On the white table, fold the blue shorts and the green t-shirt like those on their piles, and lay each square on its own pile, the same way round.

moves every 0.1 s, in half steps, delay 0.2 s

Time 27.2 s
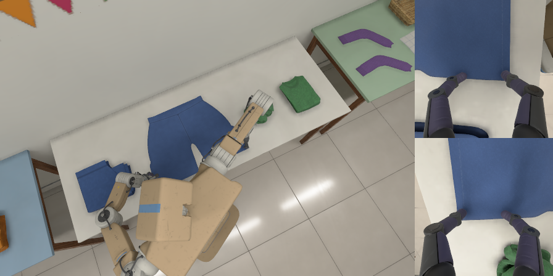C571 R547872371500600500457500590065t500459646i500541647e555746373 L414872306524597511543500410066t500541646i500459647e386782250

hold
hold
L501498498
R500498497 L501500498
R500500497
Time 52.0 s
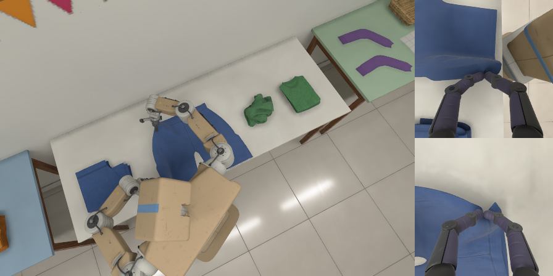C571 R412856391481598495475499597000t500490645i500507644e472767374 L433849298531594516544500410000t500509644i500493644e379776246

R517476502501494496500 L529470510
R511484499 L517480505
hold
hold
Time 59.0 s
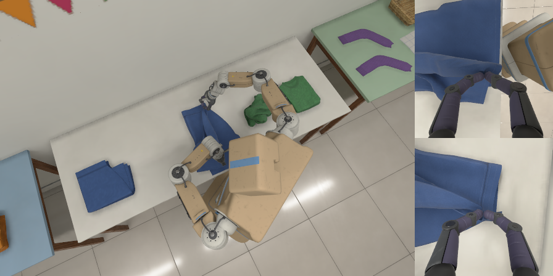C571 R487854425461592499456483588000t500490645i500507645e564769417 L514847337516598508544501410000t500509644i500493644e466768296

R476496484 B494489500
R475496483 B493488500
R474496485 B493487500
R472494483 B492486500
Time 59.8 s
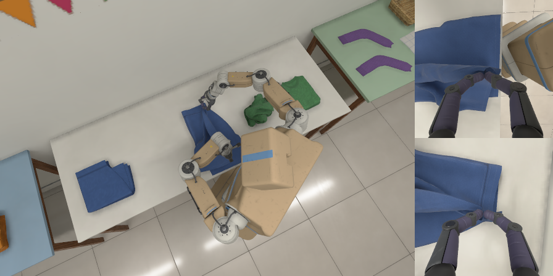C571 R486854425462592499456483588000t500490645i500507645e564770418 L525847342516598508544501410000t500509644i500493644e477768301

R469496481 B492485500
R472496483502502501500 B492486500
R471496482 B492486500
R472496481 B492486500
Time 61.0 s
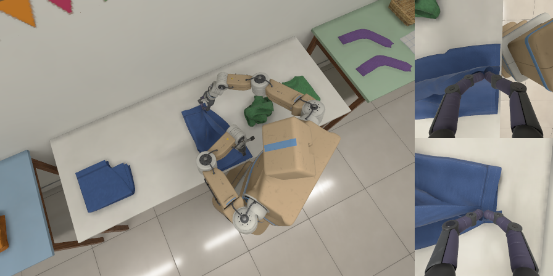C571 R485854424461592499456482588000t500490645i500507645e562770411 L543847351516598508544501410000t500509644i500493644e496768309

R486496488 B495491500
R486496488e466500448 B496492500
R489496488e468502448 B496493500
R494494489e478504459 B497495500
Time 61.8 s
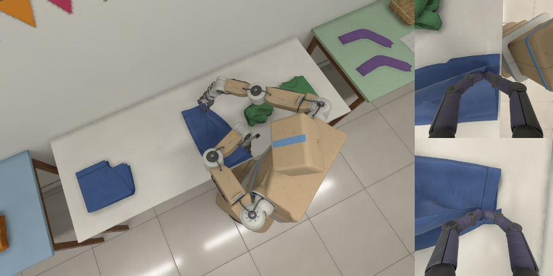C571 R484854424461592499456482588000t500490645i500507645e558770398 L550847354516598509544501410000t500509644i500493644e503768313

hold
hold
hold
hold
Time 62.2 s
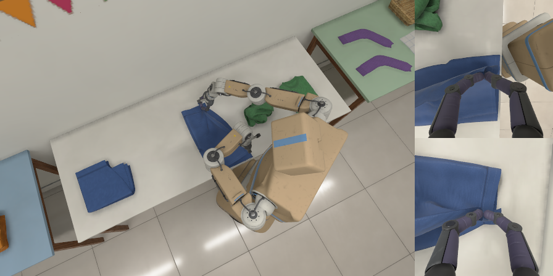C571 R484854424461592499456482588000t500490645i500507645e558771398 L551847355516598509544501410000t500509644i500493644e503768313

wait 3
R515510495502496504500e524506540 L503512497501500496500
R520518499504492511500e547518576 L504526498505500491500
R520516507505488515500t500511495i500485493e560526577 L507532501506500490500
R523520510504488517500t500510495i500487494 L507536501506502487500
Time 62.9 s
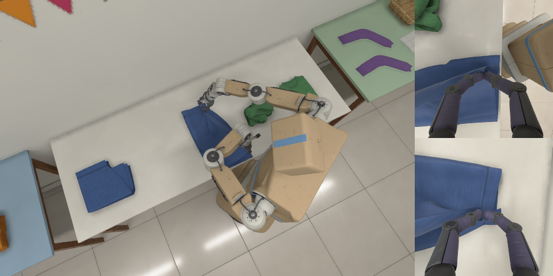C571 R485855424460592499455481588000t500490645i500507645e560771401 L551849354517598509544500410000t500509644i500493644e503769313

R523526504503486518500 L508540499506502487500
R520528504504486520500t500510496 L507540498506500487500
R519526503504488517500t500511495i500485493 L505538497506500487500
R514518502502494510500i500486494 L504530498
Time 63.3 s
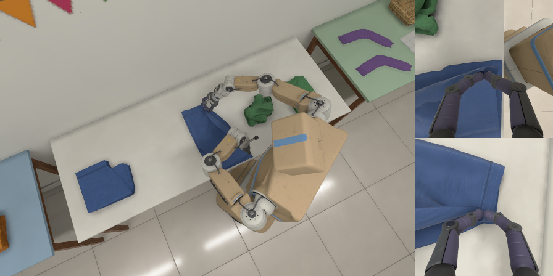C571 R489860426450587498450473583000t500490645i500507645e574777416 L552857355526596513543500410000t500509644i500493644e500776308

R511514502500496506500t500510496i500487494 L503526497504500495500
R508512499499498504500 L501522498503500497500
R507514501500498506500 L501522498503500497500
R507514501500498506500 L503522500503500497500
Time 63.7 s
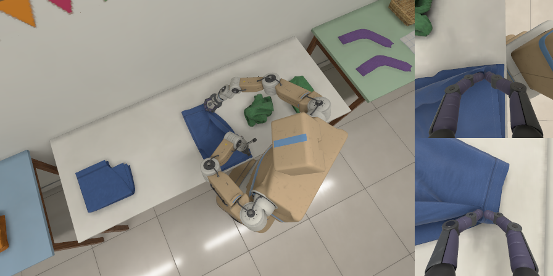C571 R491866427443582496448468579000t500490645i500507645e580782419 L554864356532594515543500410000t500509644i500493644e499782305

R510514501499498504500 L504522498501500496500
R508512499499498504500i500486494 L504522498
R508510499499498504500 L503518497501500498500
R504502498
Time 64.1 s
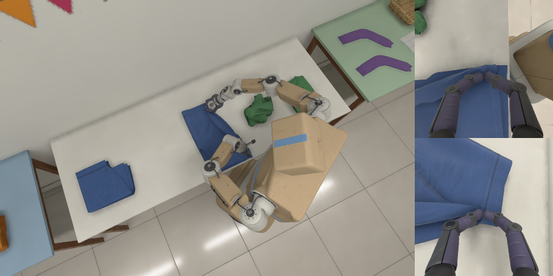C571 R493869428440580495448466579000t500490646i500507645e582785419 L554870356534592516543500410000t500509644i500493644e501786303

hold
Rt500511495 L500498497
hold
hold
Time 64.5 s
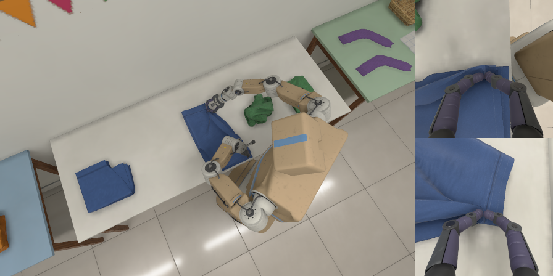C571 R493871429439579494448466578000t500490646i500507645e583786418 L554872356535592517543500410000t500509644i500493644e501787303

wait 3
Rt500507496i500490495 Lt500485492i500522487
Rt500495499i500504499 Lt500501498i500504497
Rt500483500i500519501 Lt500517502i500483502
Rt500480501i500524502 Lt500522502i500476503
Rt500482501i500521502 Lt500522503i500474504
Rt500487501 Lt500515501
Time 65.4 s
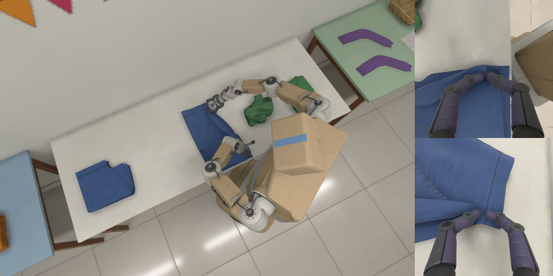C571 R493871429439579494448466578017t500481645i500515645e583786418 L554872356535592517543500410011t500517644i500488644e501787303

Rt500490500i500504500 Lt500506501i500489501
Lt500499500
Rt500493501 Li500499500
Lt500497500i500502500
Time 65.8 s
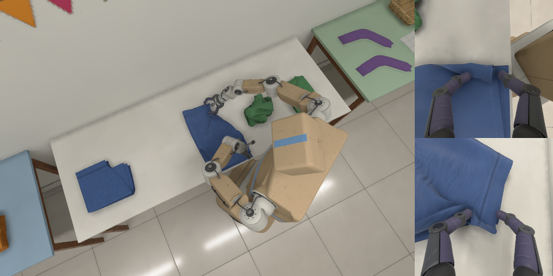C571 R493871429439579494448466578045t500469645i500530647e583786418 L554872356535592517543500410051t500535646i500467647e501787303

L501496498i500503500
Lt500493498i500510498
Rt500496501 L500496497t500486496i500520495
R502498494 Lt500484496i500522494
L500496497t500490498i500513497
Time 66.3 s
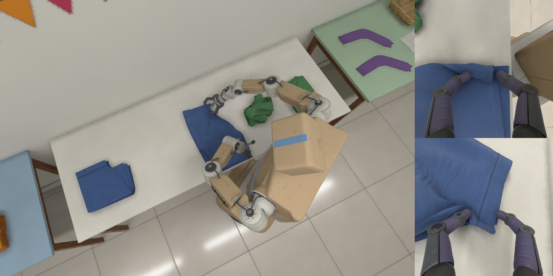C571 R493870429439579494448466578046t500467645i500530647e583786418 L554872356535592517543500410045t500531646i500469647e501787303

Lt500496501i500503501
Rt500497501 L500496497i500498503
R504498495 Lt500501502i500496503
R504496495t500498502 L500496497
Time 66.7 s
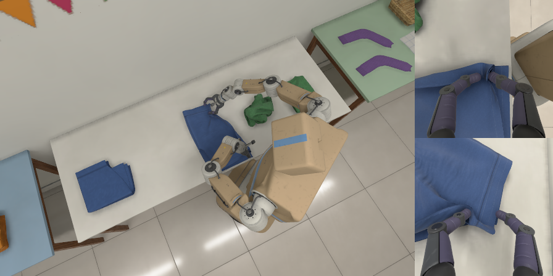C571 R493870429439579494448466578046t500467646i500530647e583786419 L554872356535592517543500410013t500516643i500486643e501787303

L503494497
R508484494t500498501 L498482496t500500501i500498501
R518462492 L492462493t500500501
R525446493t500499500 L488448492e474468499
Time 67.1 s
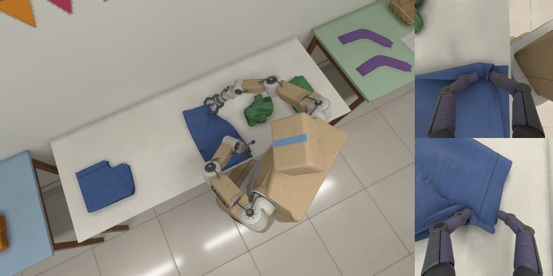C571 R493870429439579494448466578046t500468647i500530647e583786419 L554871356535592517543500410017t500517645i500483645e501787303

R525444493t500502499 L488446489t500509501i500493501
R525444493t500503499 L488444489499500502500t500514501i500487501
R525444493e529468528 L487446491
R525442493 L488446492t500507500i500492500
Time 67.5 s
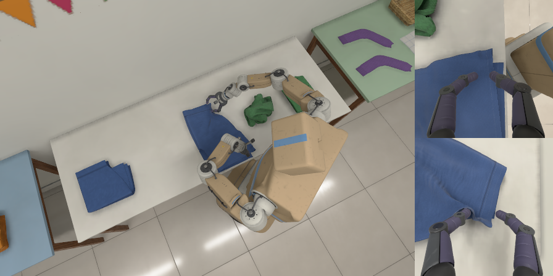C571 R498860428439579494448465578047t500467647i500530647e591782426 L552861355535592517543500410025t500521646i500480646e496782302

R525444493 L489446491
R519458493 L491458492
hold
R501494496 L500494497
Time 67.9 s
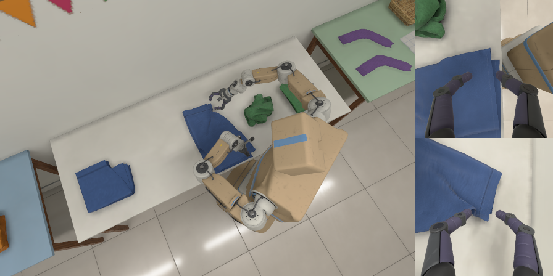C571 R503848427438579494448465578045t500469646i500530647e599775432 L549850353534592517544500410045t500531646i500470647e492776301

L500498497
hold
hold
B501501500
B505508500
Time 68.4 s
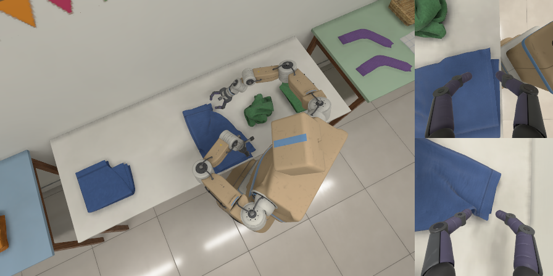C571 R504847427439579494448466578045t500469646i500530647e600774433 L549849353534592516543500410045t500531646i500470647e491774301

B513521500
L495498496500500500500 B521533500
B526542501
B529547501
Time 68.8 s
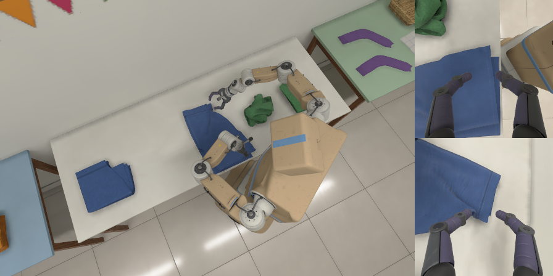C571 R500847425438578494448466578045t500469646i500530647e595774431 L545849352534593516543500410045t500531646i500470647e486774299

B528546501
B525540501
B519530500
B511516500
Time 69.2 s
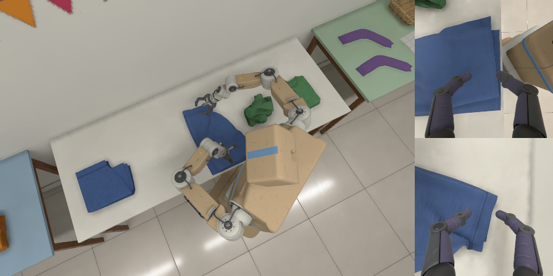C571 R478847416439579494448466578045t500469646i500530647e574774422 L523849342534592516544500410045t500531646i500470647e466774291

B504505497
B500500487
B499500472
L498498496 B500500458
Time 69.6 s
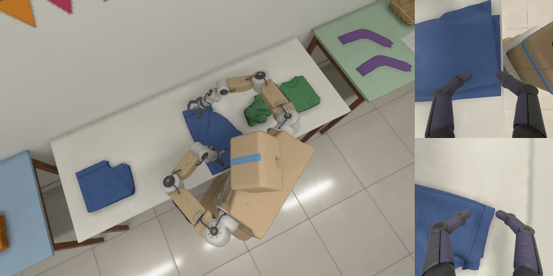C571 R469847412439579494448466578045t500469646i500530647e566774419 L514849339534592516543500410045t500531646i500470647e458774288

B500500447
B500500438
B500500431
B500499428
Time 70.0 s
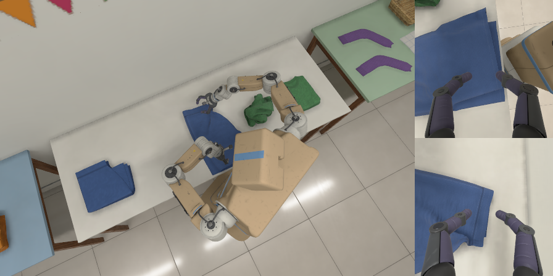C571 R485847421438579501458466584045t500469646i500530647e581774416 L520849343536593512532500405045t500531646i500470647e457774299

B500499428
B500500432
B500500438
B500500448
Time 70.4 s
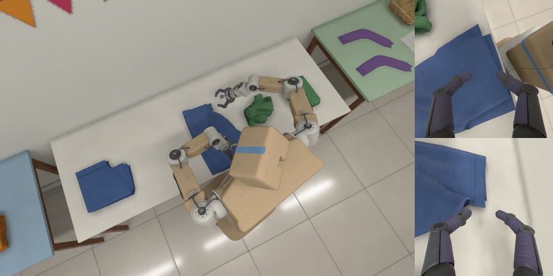C571 R514847433440579514476466591045t500469646i500530647e606774408 L532849349537593504512500401045t500531646i500470647e461774319

B499500460
B499500476
B500500489
hold
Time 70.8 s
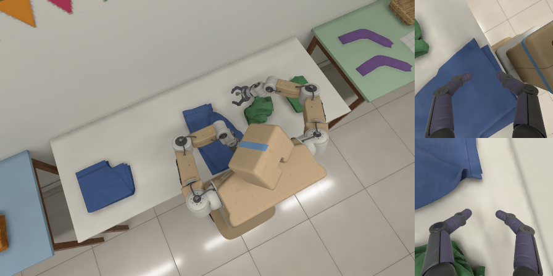C571 R536847437443579523491466594045t500469646i500530647e624774397 L541849351538593498496500400045t500531646i500470647e466774332

hold
hold
hold
R500496484505486494500t500506500i500494500 L486498498505512504500t500506500i500494500
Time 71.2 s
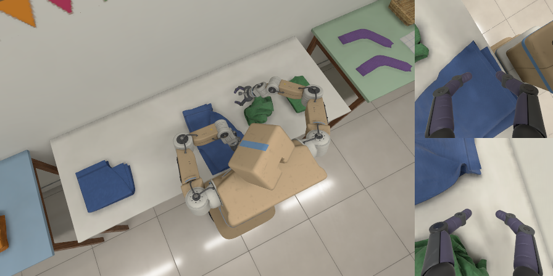C571 R539847437444579525493466594045t500469646i500530647e626774396 L542849351538593497494500400045t500531646i500470647e467774334

R500498470509474487500t500513500i500488500 L473498500509522508500t500511500i500489500
R499498465510470485500t500513500i500488500 L465498501512526508500i500490500
R499498465510468485500t500503499i500496499 L465498501512526508500
R499498465510468485500t500510496i500485495 L467500501511528509500
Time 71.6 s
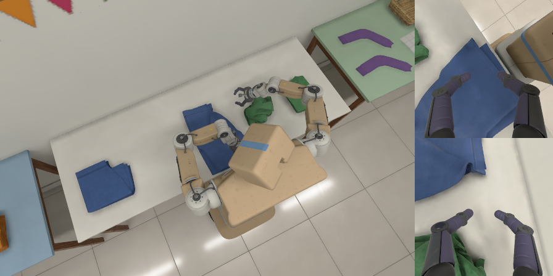C571 R539847434445581522482463591035t500474646i500526647e625773396 L539849351535594498486503401054t500536646i500465647e466773334

R499496465510468485500t500504499i500495499 L469500499511528509500
R501498466510468485500t500514496i500483494 L467498501511526509500
R499498465510468485500t500517493i500477489 L467498501511526509500
R499498465510470485500t500501500i500498500 L467498501512526508500
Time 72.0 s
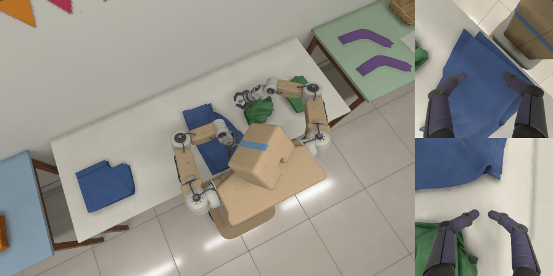C571 R539848427449585516458459581011t500485644i500513644e624771397 L532849352529596499465509407066t500542646i500459647e464769334

R498496466510470485500t500491504i500511505 L467498501512526508500
R499498465510470485500e475480507 L467498501511526509500
R499498465512468484500e473480506 L467500501511526509500
R499498465510468485500 L469500499511526509500
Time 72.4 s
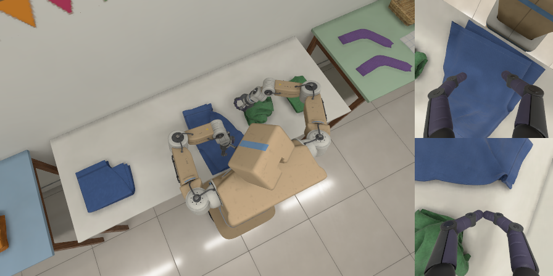C571 R539848420455589512436459565002t500489644i500508643e621768398 L525849353523597502447514416066t500542646i500459647e461766334

R499498465510468485500 L466498499511526509500
R499498465510470485500 L467498501511526509500
R499498465510470485500 L467500501511528509500
R499498465512468484500 L467500501512528508500
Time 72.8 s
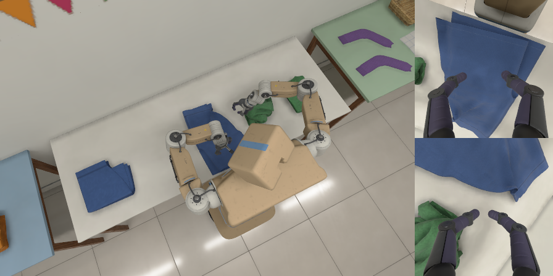C571 R539848413463592510418463544016t500484646i500516646e616765399 L518850354517598506431516430066t500542646i500459647e459764334

R499498465512468484500 L467498501512526508500e486484495
R498498463510470485500 L467498501511524509500
R501500463509470487500 L469498499509526508500
R508500467508466488500 L475502502508530507500
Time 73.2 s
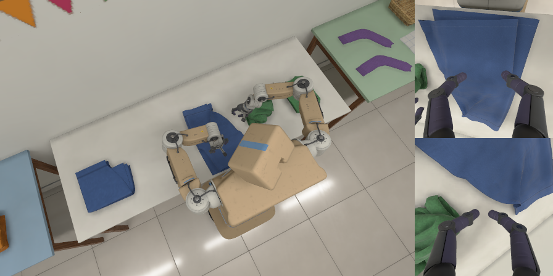C571 R540849406471595510407470520016t500483646i500516646e610763400 L510850355512599511417516447066t500542646i500459647e455761332

R513504467505464491500e494494500 L479506506503534505500
R519508466502462494500e500496500 L483506507502536504500
R519508466502462494500e504496501 L483504507502536504500
R519506466502462494500 L482506505502536504500
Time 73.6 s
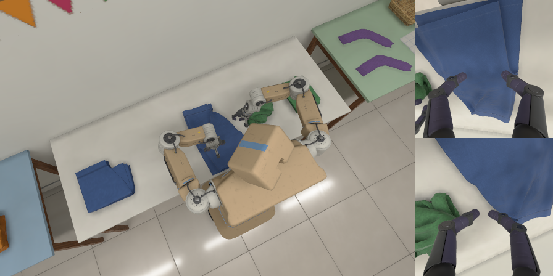C571 R541850399477597509403477495016t500483646i500516646e606761400 L505851356510599514406514468066t500542646i500459647e452759331

R519506466502462494500 L483506507502536504500
R518506468502464494500 L483506507500534503500
R518506468502464494500 L485506505500534503500
R519506466502462494500 L483506507502536504500
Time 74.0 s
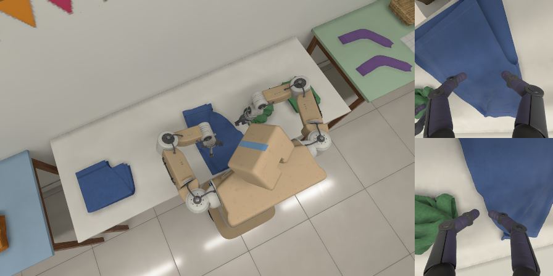C571 R545852392479598505408482467016t500483646i500516646e607761400 L501853357511599512401511494066t500542646i500459647e450759330

R519508466502462494500 L483504507503536503500
R519508466502462494500 L482504505502536504500
R518506468502464494500 L482506505502534504500
R519506466502462494500e492496501 L483506507502536504500
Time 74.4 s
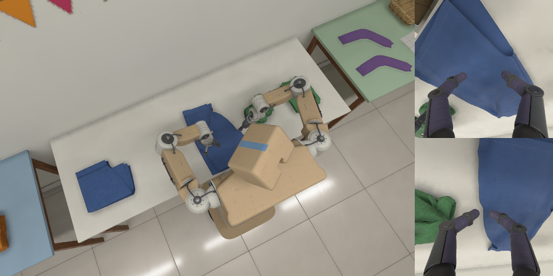C571 R549854385482598502420486442016t500483646i500516646e607761400 L497854359511599509403509521066t500542646i500459647e449758330

R519506466502464494500e492498501 L485506505502536504500
R518506465502462494500e487500499 L483506507502536504500
R516506466502462494500e486504498 L483504507502534504500
R518508468504464495500e486502498 L483504507502534504500
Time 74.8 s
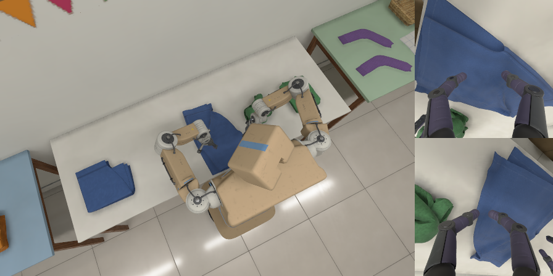C571 R554856378486599499439491421016t500483646i500516646e606761400 L494856361510599507411506546066t500542646i500459647e449757330

R519508466504464495500 L485506505500536503500
R519506466502462494500 L485506505502536504500
R519506466502462494500 L482506505502536504500e509494505
R519508466502462494500 L483506507503534503500e509490505
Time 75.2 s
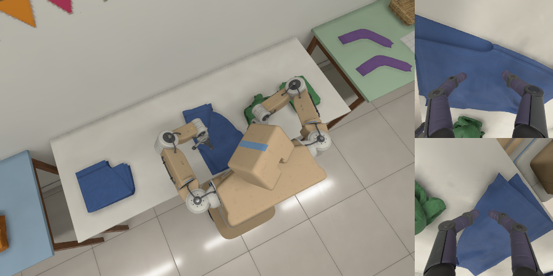C571 R558858371490599498463495407016t500483646i500516646e603762399 L490858363510599505426504568066t500542646i500459647e450756330

R516508469502464494500 L485506505503532503500e508498507
R510516477502470494500 L490514502500524503500e510506504
R506526484502474494500 L494522500502514501500e509518505
R504532490503476497500 L497526500502508501500
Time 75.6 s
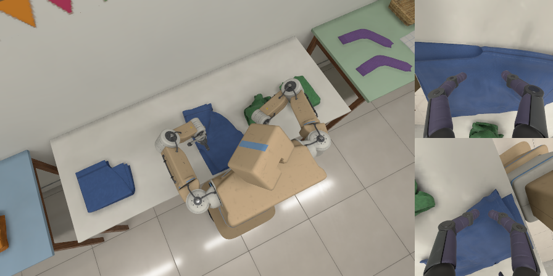C571 R562860365494600498490497401016t500483646i500516646e598763398 L486860364508600504446501584066t500542646i500459647e452755331

R502532491503478497500 L496526499502506501500
R502530491503478497500 L497526500500506500500e501534496
R501528493503480497500 L497524500500508500500
R501516496503486497500 L498514499
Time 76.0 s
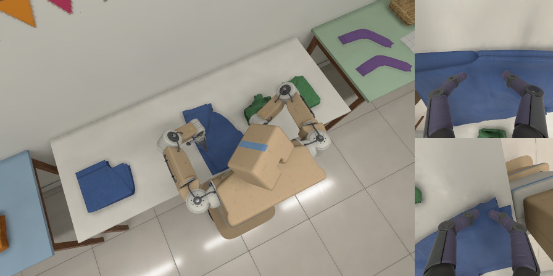C571 R562867362498600499509499400016t500483646i500516646e594768396 L485866365508600504454500589066t500542646i500459647e453758332

R501504496
hold
hold
L500498497
